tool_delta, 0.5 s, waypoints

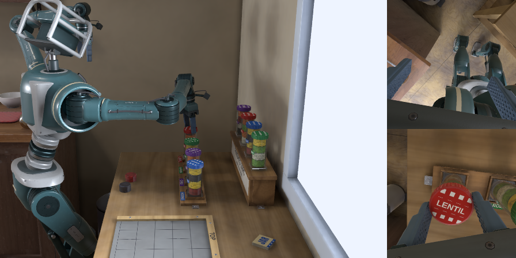R -1 607 1889, 12 99 5, 40 0 -92, 58. L -487 347 2110, 0 100 0, 52 0 -85, 110. Base. Camera 761, 1 31 95, 100 -2 0

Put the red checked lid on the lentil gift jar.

R500500502500487500490 L500500500
